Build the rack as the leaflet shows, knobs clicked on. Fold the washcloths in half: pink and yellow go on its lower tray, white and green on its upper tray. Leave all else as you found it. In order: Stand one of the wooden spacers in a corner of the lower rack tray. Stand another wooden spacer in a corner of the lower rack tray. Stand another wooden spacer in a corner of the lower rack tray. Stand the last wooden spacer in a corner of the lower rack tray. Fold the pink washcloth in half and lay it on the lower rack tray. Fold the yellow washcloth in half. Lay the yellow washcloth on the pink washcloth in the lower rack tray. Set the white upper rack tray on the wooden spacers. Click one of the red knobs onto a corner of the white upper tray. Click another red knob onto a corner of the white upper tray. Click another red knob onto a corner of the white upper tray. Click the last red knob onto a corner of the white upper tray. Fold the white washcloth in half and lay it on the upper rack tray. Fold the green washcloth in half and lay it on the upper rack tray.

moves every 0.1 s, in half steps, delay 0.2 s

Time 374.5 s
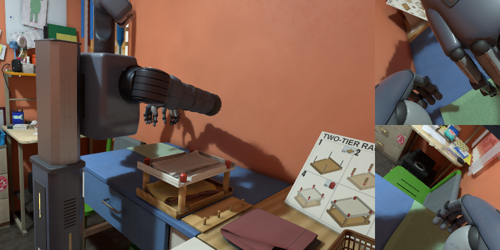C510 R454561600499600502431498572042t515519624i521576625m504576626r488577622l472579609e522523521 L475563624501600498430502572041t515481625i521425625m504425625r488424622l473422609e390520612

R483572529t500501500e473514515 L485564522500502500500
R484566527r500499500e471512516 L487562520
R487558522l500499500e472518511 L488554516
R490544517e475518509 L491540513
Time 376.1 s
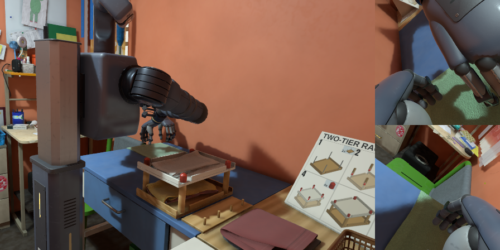C510 R448589610498600502431498573041t515519624i521575625m504575626r488575622l472577609e509533526 L471589631501600498431502572041t515481625i521426625m504426625r488424622l472422609e392529610

R500530500 L502534499
R500524500 L502526499
R502518499 L502518499
R500510500 L500512500
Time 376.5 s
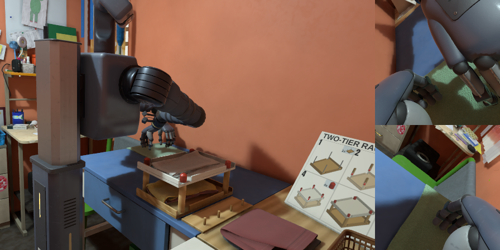C510 R449597610498600502431498573041t515519624i521575625m504575626r488575622l472577609e507537526 L471597631501600498431502572041t515481625i521426625m504426625r488424622l473422609e394533608

R500504500
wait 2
R500500500 L500500500
R500502500 L502504499
R500504500 L502506499
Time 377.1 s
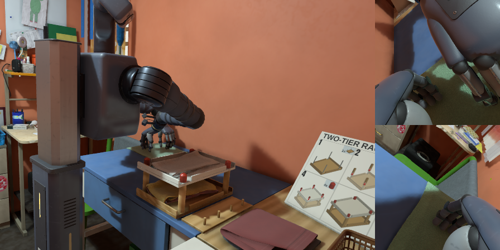C510 R449599610499600502431498573041t515519624i521575625m504575626r488575622l472577609e507539525 L471599631501600498431502572041t515481625i521426625m504426625r488424622l472422609e395534608

L500506500
R500502500 L500506500
R500502500 L499506498
R500504500 L499506498
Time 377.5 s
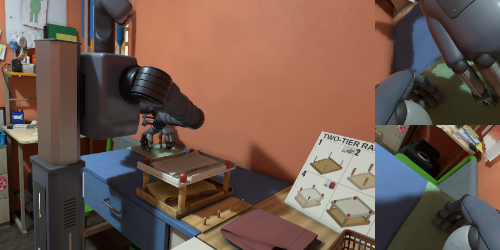C510 R449599610498600502431498573041t515519624i521575625m504575626r488575622l472577609e506539525 L471600631501600498431502573041t515481625i521426625m504426625r488424622l473422609e395535607

L500506500t500499499
R500504500
hold
R502504499
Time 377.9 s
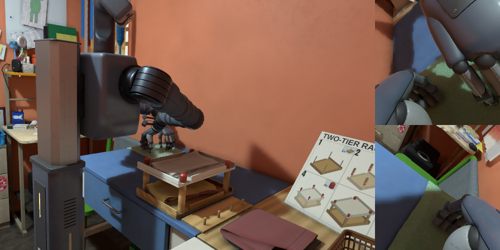C510 R449600610498600502431498573041t515519624i521575625m504575626r488575622l472577609e506539525 L471600631501600498431502572040t515482624i521426625m504426625r488424622l472422609e396535607

L499506498t499499500
R500504500t500505500i500495500m500494500r500495500l500495500 L498506501t500496500i500504500m500505500r500505500l500505500
R502504499 L498506501
R502504499501502502500i500495500m500494500r500495500l501495500 Li500504500m500505500r500506500l500505500
R502506499t500505500i500495500m500494500r500495500l501495500 L498508501498500499500t500496500i500505500m500505500r500506500l500505500
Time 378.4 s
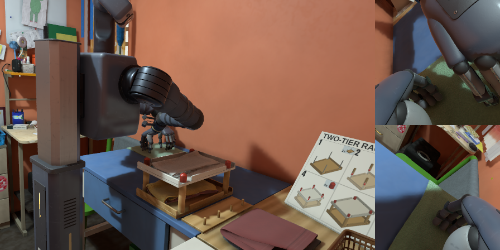C510 R449601610499600502431498573039t515520624i521574625m504574626r488574622l472576609e506540525 L471601631501600498431502572040t515481624i521426625m504426625r488426622l472424609e396535607

R502506499501500502500t500505500i500495500m500494500r500495500l500495500 Lt500495500m500505500r500506500l500505500
Rt500506500i500495500m500494499r500495500l500495500 L497508503i500505500m500506500r500506500l500505500
R502506499502500501500t500507500i500495500m500493499r500495500l500495500 Lt500495500i500506500m500506500r500506500l500505500
Rt500507499i500495500m500494499r500495500l500495500 L499508502498500499500t500495500i500506500m500506500r500506500l500505500
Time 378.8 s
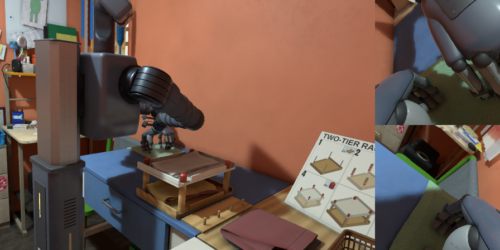C510 R449601610498600502432497573031t515522625i521568625m504568626r488568622l473569609e506540525 L471600631502600498431503572036t515481624i521429625m504431626r488433622l472430609e396535607

R502508499t500502499i500494500m500495500r500495500l500495500 Lt500494500i500507499m500506499r500506500l500505500
R500508500501500504500i500494500m500495500r500495500l500495500 L499508502497500497500t500493500i500507499m500507499r500506500l500505500
R500506500503500505500i500494500m500495500r500495500l500495500 L497508503495500497500t500498500i500507500m500506500r500506500l500505500
R502506499i500493500m500495500r500495500l500495500 L498510501495502497500m500505500r500506499l500505500
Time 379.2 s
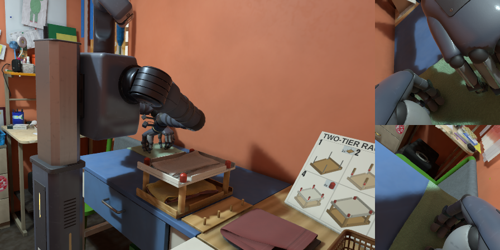C510 R449601609497600504432496573021t515525625i521562626m504560625r488561622l472562609e507540524 L471600632503600497431504572028t515479625i521435626m504438626r488441622l472437609e395535607

R504506499503500505500i500493499m500495500r500495500l500495500 L500510500495502497500i500505500m500505500r500506499l500505500
R504506499506500507500i500492499m500495500r500495500l500495500 L498508501493500496500i500507500m500506500r500505500l501505500
R502508499505500505500i500492498m500494499r500495500l500495500 L498508501493500496500m500506500r500504500l501505500
Rm500494500r500495500l501494500 L498510501i500507499m500506499r500503500l500505500
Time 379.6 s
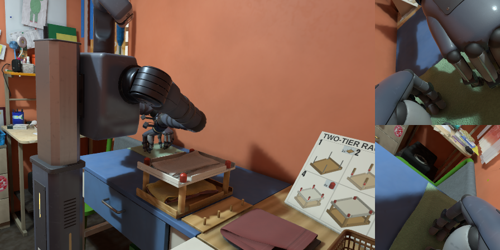C510 R449600609494600506432492573015t514524624i521555626m504554626r488555622l472556609e509542523 L470600632505600495432507573019t515477625i521442626m504444626r488449621l472443609e396536607

Rt501511498i500496498m500498498r500495500 Li500507498m500507499l500505500
Rt503527492i499489495m501495496 Lt501487498m500503498
Rt505540483i498483491m501491494 Lt502471492i499512495m500507496
Rt505537482i498483491 Lt505457483i498518491m501510494
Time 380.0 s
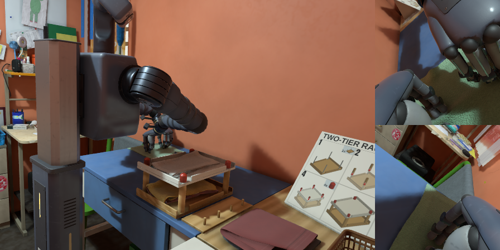C510 R450600609493599508432489572008t514525624i521548624m504548626r488549622l472550610e510543521 L470600632507599492432511572013t515478625i521449626m504449626r488453622l472449609e396536607

Rt505531484m500493497 L501508498t505459481i497519490m501510495
Rt506530485i497481490m501492497 Lt505460480i497520489m502509495
Rt506529485i497480489m500491496 Lt505459480i497521489m502510495
Rt505530484 Li497522488
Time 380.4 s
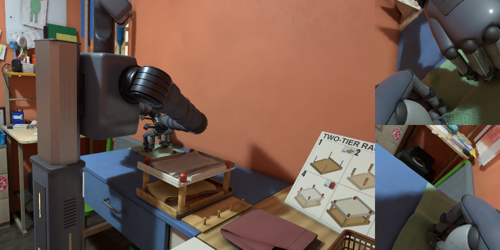C510 R450601609493599508432489572000t514541621i521546624m505544623r488547622l473548609e510543521 L470600633507599492432511572000t515469624i521453624m504455624r488453621l472451609e396536607

R500502500t506531483 L501506498t506458479
R500500500 Lt506457479
R500494500 L502502499
R500488500 L501498498
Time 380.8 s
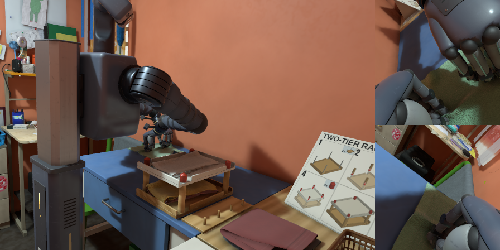C510 R450601609493599508432489572000t514542621i521546624m505544624r488547622l473548609e510543521 L470600632507599492432511572000t515469624i521453624m504455624r488453621l472451609e396536607

R501484502t505527486i497482490m500493496r500501500l499501500 L503496497502500499500t506457478
R499482502498500499500t503514495i498493496m500501499r499506500l499505500 L503492497502500501500
R498484501497500497500t501498501i500507500m499509501r500510500l499512501 L503488495503500503500
R498486501497500497500t500490503i500513501m499513501r500513500l500513500 L505488495503500503500
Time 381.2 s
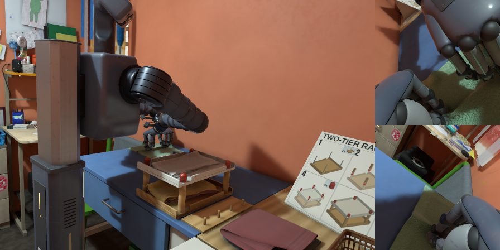C510 R450598610493599508432489573000t515542621i521547625m506545624r488547622l472549609e510542521 L470599632507599493432510572000t515468624i521453625m503455624r488453621l472451609e395536607

R499488502495500497500m499511501r500508500 L505488495503500503500
R499488502495500497500t500489502i500511501m499512501r500509500l501506499 L505488495505500503500
R499488502497500497500t500494500i500506500m499508500r500506500l500506500 L505488497505500503500
R498488501497500495500t500493500i500506500m500509500r500508500l500507500 L505488495503500503500
